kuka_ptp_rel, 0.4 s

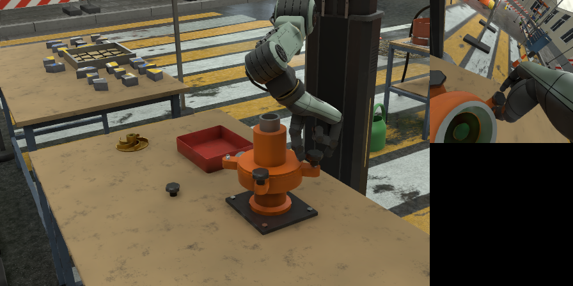R joints -24 49 42 33 -109 -115, 585 325 947, 0 0 -100, -81 58 0, 29, tips 20 23 149, 20 89 150, 8 53 80, -13 50 71. Torso joints 734. Base. Camera 1483 853 1440, -66 -62 -41, -67 74 -5

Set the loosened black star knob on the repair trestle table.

PTP_REL {A1 0.12, A2 -0.45, A3 0.87, A4 0.31, A5 0.13, A6 1.02}
GRIP(28.5)
SET_thumb({thumb_x -0.1, thumb_y 1.4, thumb_z 0.0})
SET_index({index_x 0.0, index_y -1.1, index_z 0.0})
SET_middle({middle_x 0.0, middle_y -0.1, middle_z 5.4})
SET_ring({ring_x 0.1, ring_y -0.1, ring_z 3.7})
